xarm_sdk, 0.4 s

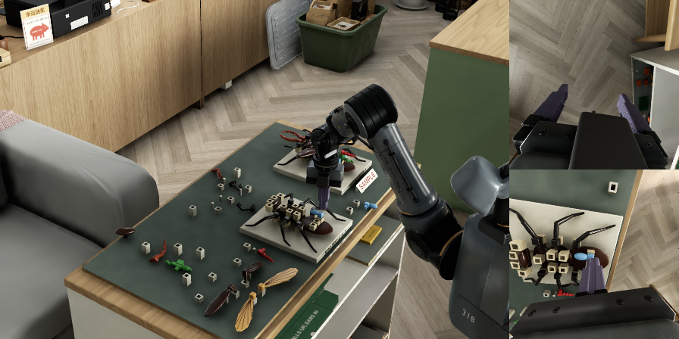R 53 -629 953, 1 5 -100, -67 74 3, 0. L 462 -36 707, 0 0 -100, 0 -100 0, 94. Base. Camera 1135 634 2110, -47 -70 -54, -84 55 2
right.set_servo_cartesian([52.5, -628.7, 953.3, 178.2, 2.2, -137.9])
right.set_gripper_position(0)
left.set_servo_cartesian([462.1, -36.5, 706.7, -179.9, 0.0, 0.0])
left.set_gripper_position(850)
base.move(0.0, 0.0, 0.0)

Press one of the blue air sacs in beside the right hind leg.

right.set_servo_cartesian([51.5, -627.4, 932.4, 179.9, 0.1, -140.8])
right.set_gripper_position(3)
left.set_servo_cartesian([461.8, -36.8, 706.7, -180.0, 0.0, 0.0])
base.move(0.0, 0.1, 0.0)
